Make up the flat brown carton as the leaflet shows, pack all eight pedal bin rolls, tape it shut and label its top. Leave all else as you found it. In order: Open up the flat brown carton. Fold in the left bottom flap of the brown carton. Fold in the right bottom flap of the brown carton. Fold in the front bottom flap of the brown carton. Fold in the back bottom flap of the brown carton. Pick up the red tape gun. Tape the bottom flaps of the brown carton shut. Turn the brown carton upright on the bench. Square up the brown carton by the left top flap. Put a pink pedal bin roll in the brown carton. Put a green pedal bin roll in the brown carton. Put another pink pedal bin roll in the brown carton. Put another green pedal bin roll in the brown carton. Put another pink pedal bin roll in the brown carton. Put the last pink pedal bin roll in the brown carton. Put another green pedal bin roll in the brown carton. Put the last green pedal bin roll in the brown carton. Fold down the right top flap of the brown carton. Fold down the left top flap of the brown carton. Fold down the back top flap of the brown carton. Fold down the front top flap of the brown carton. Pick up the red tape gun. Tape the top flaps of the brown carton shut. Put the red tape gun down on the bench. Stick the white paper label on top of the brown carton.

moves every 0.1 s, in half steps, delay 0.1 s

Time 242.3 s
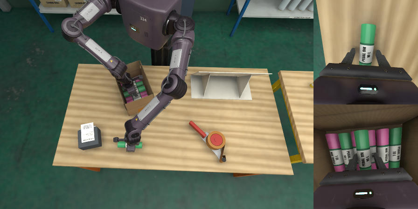C566 R461775397520598508535501406049e396663424 L456785308479598501504500600064e518675351

L501498504500500500497
hold
L500498503500500500497
hold
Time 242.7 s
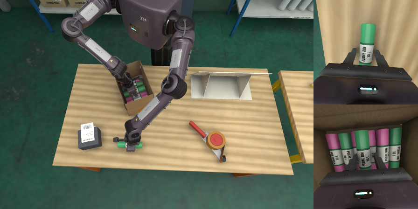C566 R461775397519598508535500406049e396663424 L456785308479598501504500600058e518675351

L500498503500500500497
hold
L501498504499500501497
hold
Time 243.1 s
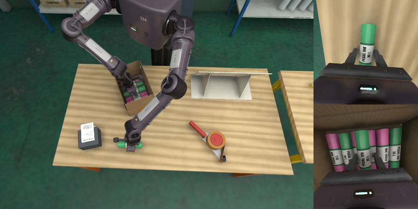C566 R461775397520598508535500406049e396663424 L456785308479598501504500600052e518675351

L500496503500500500497
hold
L500498503499500499497
hold
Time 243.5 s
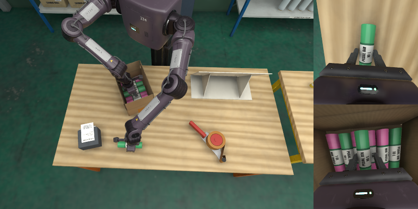C566 R461775397519598508535500406049e396663424 L456785308479598501504500600046e518675351

L501498504500500500497
hold
L500496503500500500497
hold
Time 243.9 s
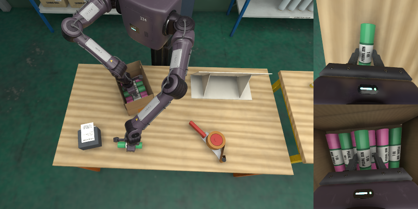C566 R461775397519598508535500406049e396663424 L456785308479598501504500600039e518675351

R500496503 L500492503
R500478503 L500468503
R500456503 L500438506
R499428504 L503406511496496499500
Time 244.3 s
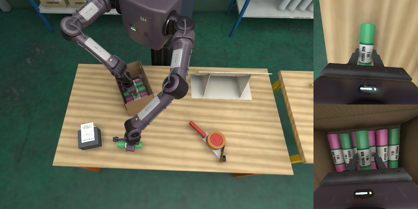C566 R461772396520598508535500406049e396662425 L456780308479598501504500600039e519673351

R500404503 L504386518494490497500
R500384503 L503374525492488497500
R497372503497502500500 L504374533490488496500
R486370497490512501500 L507378541492486497500
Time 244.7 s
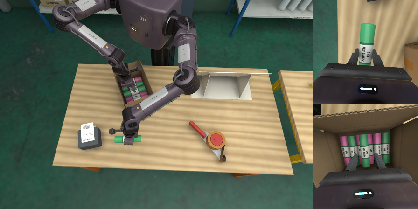C566 R461749396520598507535500406049e392650429 L457755312481598494497506600039e529659349

R467376490483522503521 L507384552492486497500
R433400479479530501500e451446581 L510402575490486496500
R401430469475532500500e441470594 L512426599490486496500
R378462464473532499500 L513454615490486499500e518472510
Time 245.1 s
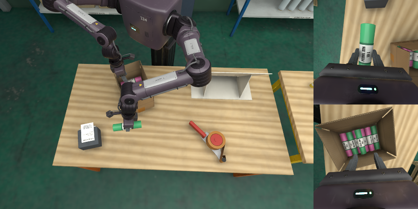C566 R450725392518598489518486403049e384635443 L459732326484597484486514598039e539647352

R370484461475532497500 L516476623490486499500e504478507
R371494459475532494500 L516488626490486499500e480466509
R371498459473532493500 L517494627490486499500e458444514
R370500461473530493500 L520496627492486497500e438438520
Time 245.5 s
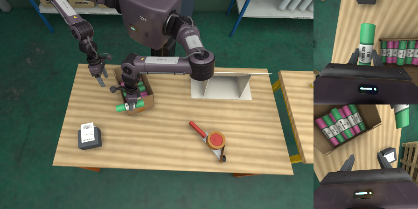C566 R422721383516593466493467406070e371638465 L463727352487596474476522595039e541640354

R374502462473530493500 L517496624493486499500e419434530
R392506469476526493500 L514498607493488499500e415446531
R416510476480520494500 L514498582493492499500e424460531
R456506485 L510500547497496500500e456476521
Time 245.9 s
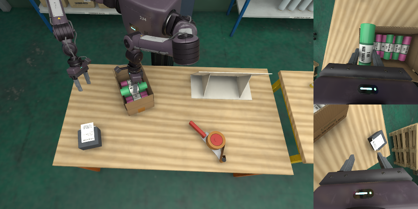C566 R395722376512584446472451418070e365647481 L466726377490594467467529590039e525626360

R491500494497502500500
hold
hold
hold
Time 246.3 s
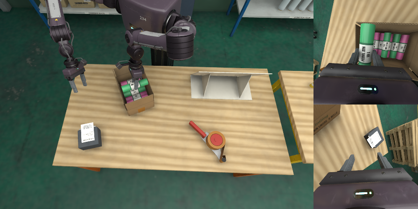C566 R392723374511582444469449420070e364649484 L467727380490594466466529590039e520623363

R500498503
hold
L500498503
hold
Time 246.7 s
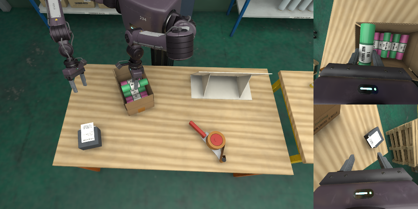C566 R391723374511582444469449420070e364649484 L467726381490594466466529590039e520623363

L503498503
hold
hold
L500528500
L497562500
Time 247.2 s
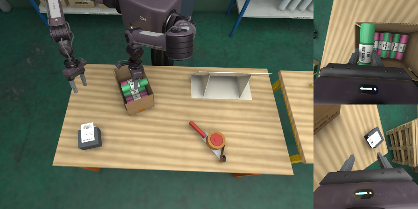C566 R392723374511582444469449420070e364649484 L466727381490594466466529590039e519623363

L499590501500502500500
L500606500
L501612501e442574487
L504612501e449576492
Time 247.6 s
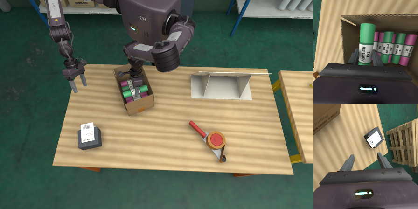C566 R391723374511582444469449420070e364649484 L466749381491594466467529590039e508635359

L504602501e463582492
L503588503e491590483
L503566503e514586480
L506546500500500500510e517564486
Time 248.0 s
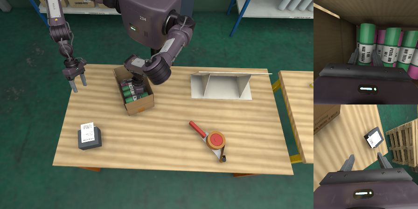C566 R391723374511582444469449420070e364649484 L466771381490594466467529590039e500653357

L503522500e510534493
hold
L503504500
hold
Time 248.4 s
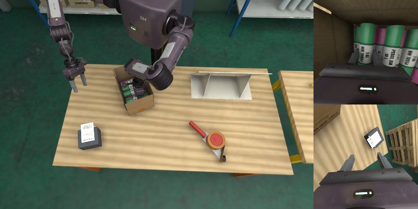C566 R392723375511582444469449420070e364649484 L466774381490594466467529590040e502662355

hold
hold
hold
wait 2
R504498501
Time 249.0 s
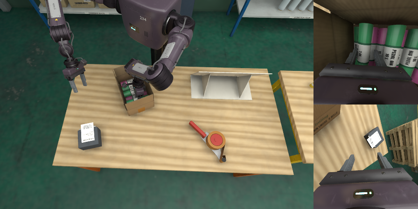C566 R392723374511582444469449420070e364649484 L466775381490594466467529590050e502662355

R507498499
hold
hold
hold
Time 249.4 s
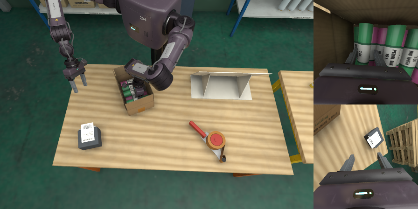C566 R392723374511582444469449420070e364649484 L466775381490594466467529590050e502662355

R504496501 L503496500
R504484501e500486497 L503486500e501486499
R501468501e500470497 L501468501e501470499
R501454501e500460497 L501454501e501456499
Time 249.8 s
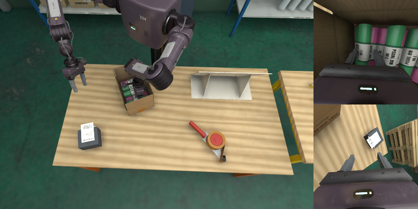C566 R392721374511582444469449420070e364648484 L466773381491594466467529590049e502661355

R504446501e501456496 L503448503e504452499
R504454501e501460496 L503454503e504458499
R503464500e500466494 L503464500e501466499
R503466500e500468494 L501466499e501466499
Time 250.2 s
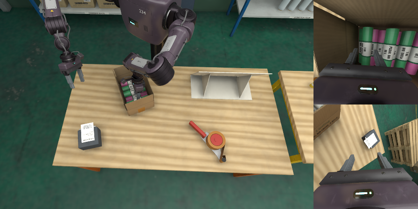C566 R392710374511582444469449420070e365639484 L466762381490594466467529590049e503651355

R503466500e500466494 L503468500e501466499
R501474501e499468493 L503474503e500470500
R503486503e499480493 Le496486501
L501498501
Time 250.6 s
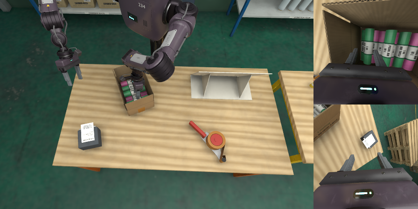C566 R392704374511582444469449420070e364631484 L466756381490594466467529590049e502644355

hold
hold
hold
R510502504501524470510 L504460501
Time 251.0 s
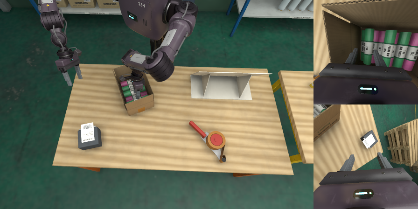C566 R392704374511582444469449420070e364631484 L466757381491594466467529590049e502644355

R518506507504548439500 L503422500500498503500
R520506511505554429500 L501408501504486507500
R520506511508554429500 L499408501509470511500
R518506510511554429500 L493430493516448521500
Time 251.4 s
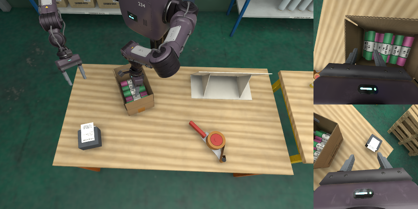C566 R395706376526576440427475437070e363636489 L466740381489594468459526588049e507635354

R517506508514554429500 L487456484523428528500e569484487
R518506507517552429500 L482472479526420531500
R518506507518550431500e503518520 L476476476527420530500
R516504507521550431500 L474478477528420528500
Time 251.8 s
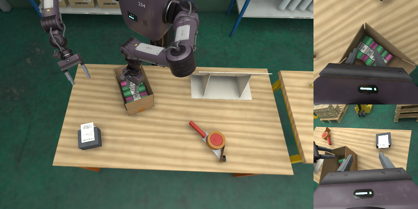C566 R399708377539565435408528472080e363644496 L462731377484596477416500555049e521630352

R516504510522550429500 L474478477528418528500
R514506511522548429500 L476478476527420527500
R513506510525548429500 L474480475530420527500
R514506508527546428500 L473480476531420525500e540512500
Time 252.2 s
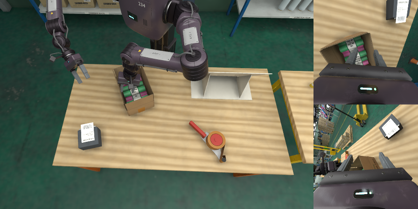C566 R401709379546553429434574513080e364648501 L455726372475596486404474493049e533634350

R514506508527544428500 L474480475533420524500
R511506508527544428500 L473478473535422524500
R511506508527544428500 L473478473535422524540
R514506508528542426500 L472478475537422523540
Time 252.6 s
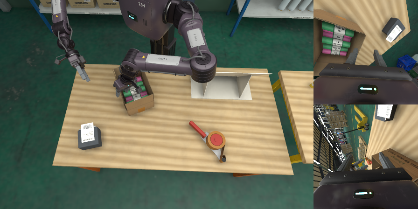C566 R404711381547542422493589544080e365652506 L449721365464593492433469432049e542638350

R513506510527542425500 L473478473540422523540e520516503
R511506508527540425500e503508506 L473478473541422524540e523516506
R510508510527538425500e501506501 L473476473541424524540e521520504
R511508508527538425500 L473478473541426524540e516522501
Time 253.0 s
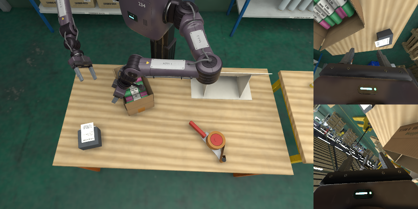C566 R406712382543533416555564553080e367654509 L442717359452588495490489401076e547642351

R511508508527538422500e500506497 L474480475540430523527e514520503
R510508510527536422500e504516501 L486486486525458514500
R509506508524532428500e504518504 L497494494509486506500
R506504508513520456500 L501498501501498501500
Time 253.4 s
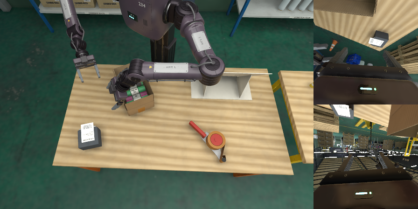C566 R408715384536527411591509539080e367656510 L438713355443582494530514406110e551646352

R503500503503506486500
hold
hold
R501498501
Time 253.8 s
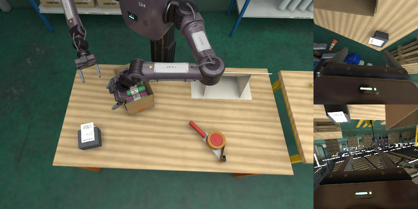C566 R408715385534526410594495534080e368657510 L437713355443582494530514406110e551646352

hold
L504498501
R500498503 L506498500
hold
hold
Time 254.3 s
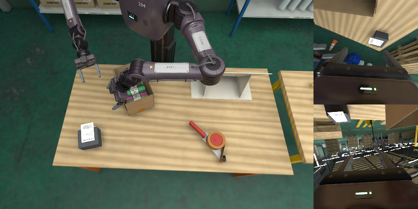C566 R408715385534526410594496534080e368657511 L438713355443582494530514406110e551646352

L503500500
B494502500
B482506501
B467512502
B456516502
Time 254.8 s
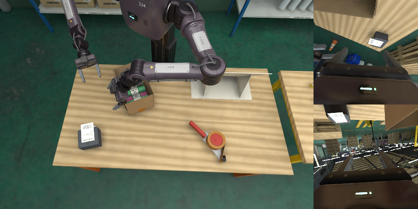C566 R409716386534526410594495534080e370657513 L440714356444582494530514406110e554646354

B449518502
B448518503
B452517503
R493504493 B460515502
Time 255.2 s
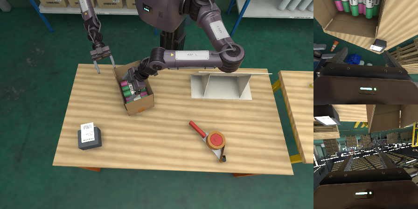C566 R431714401535525410594496535080e388657526 L461713371443582493531513406110e574646368

B472510501
B486505501
hold
L494500500
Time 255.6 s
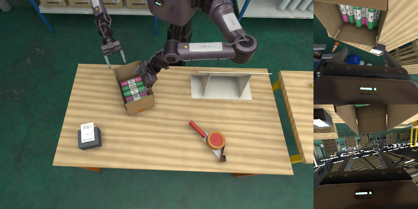C566 R442715408535526410593496536080e399657533 L473713378443582493531514406110e585646377

hold
hold
hold
hold
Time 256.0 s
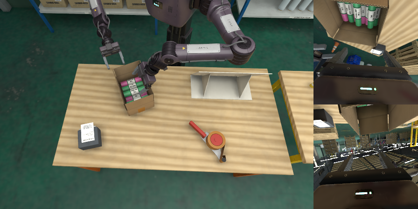C566 R440715407536526410593496536080e399657533 L471714377443582493531514406110e585646377

hold
hold
hold
R503502506504500501500 L501504501500500494500
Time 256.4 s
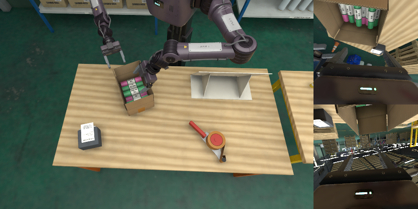C566 R441715408535526410593496536080e399657533 L472713378443582493531514406110e585646377

R513514538523500511500 L507522504501500470500
R523528571545500520500 L513544504501500445500
R527550595564500527500 L510566504500500443500
R529568607574500531500 L508578503501500453500
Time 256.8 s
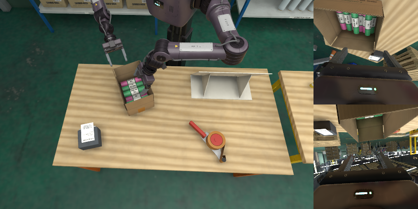C566 R444718415533544416594497535080e401653539 L473719378462592494533507406110e572643374

R524572595568500531500 L510552501501500473500
R517562571557498525500 L508516500
R513536538533498515500
R506510511511500506500
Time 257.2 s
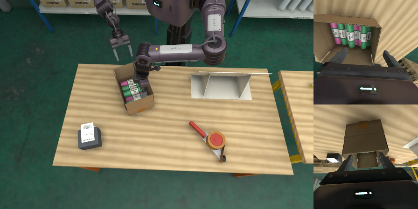C566 R448733436519584449594499534080e399653534 L474730378484599494534500406110e557645374

hold
R500500503
hold
hold
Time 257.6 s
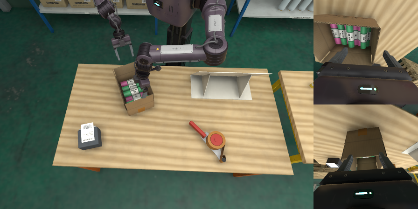C566 R449735437517586453594500534080e398653531 L474730378483598494534500406110e557645374

R504500499 L501500499
R504500499
L503500500
hold
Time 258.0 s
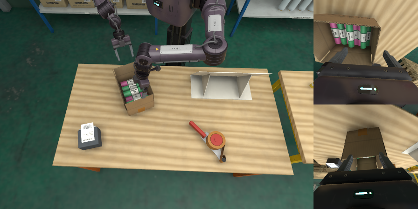C566 R449735437517587453594500534080e398654531 L474730378483598494534500406110e557645374

hold
R506524494 L503520503e492504500
R508548489 L503540506
R507554487 L501548507
R507550487e496520467 L501544507499498499500
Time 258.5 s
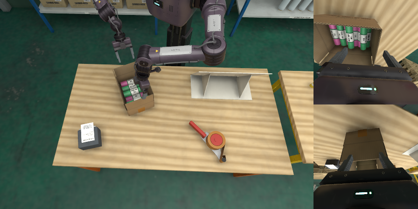C566 R450740435517587453594500534080e398656528 L474734378483598494534500406110e556646375

R510530482 L499528516
R511506477 L496512527
R513498476 L494504525
R514498472 L496504521
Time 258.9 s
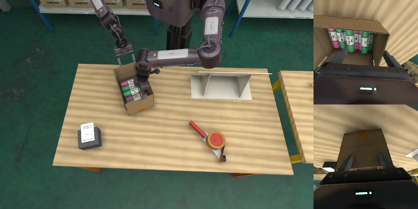C566 R451748431517587453594500534080e397660521 L473742382484599494535499406110e554650375

R514504466497500500500 L496506521
R515512462496500499500 L496510524
R515520462493500499500 L493514527
R514526463490500499500 L492520531
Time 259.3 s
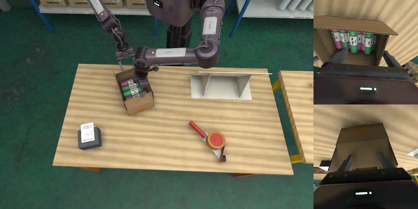C566 R454749425518586452594500535080e397662514 L471743386484598493535499406110e551651375

R513530470490502499500 L490524535e482512504
R508530477492502497500 L490528535e480514506
R506528486492502497500 L492534534e479518507
R504528490492502497500 L492540531
